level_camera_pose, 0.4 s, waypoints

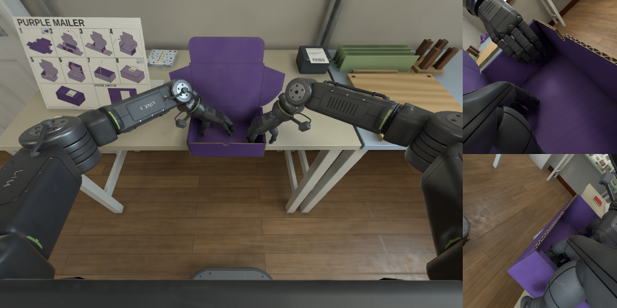R 104 517 402, 10 99 1, -99 10 -7, 44, tips 13 16 104, 17 72 105, 3 72 105, -10 72 102, -23 69 92. L -53 541 456, 2 100 1, -100 2 -7, 81, tips 13 9 103, 17 -88 104, 4 -90 104, -10 -89 102, -24 -87 86. Base. Head 0 55. Camera 1374, 0 82 57, 100 0 0
R526629350510599501401510493044t500500500i500500500m500500500r500500500l500500500 L487635364502600501400502493081t500500500i500500500m500500500r500500500l500500500 B500500500 E500500

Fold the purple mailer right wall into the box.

R525630350507600501401507489032t500506500i501492500m500495500r500499500l500496500 L486638364500600500400500493080t500500501m499501501r500501500l500500499
